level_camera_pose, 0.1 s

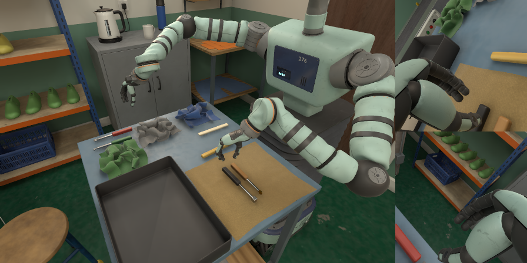R -286 443 790, -17 97 -17, -73 0 68, 38, tips 13 14 105, 18 64 105, 3 64 105. L 99 510 537, 0 100 0, 100 0 9, 27, tips 12 -19 105, 17 -60 106, 4 -59 105. Base. Camera 576, -1 60 80, 100 1 0
R429611447483597483427500568038t500500500i500500500m500500500 L525628384500600500600500509027t500500500i500500500m500500500 B500500500

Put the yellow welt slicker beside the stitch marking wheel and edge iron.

R429611447484597483427500568038 L524627388500600500600500495028t500501500
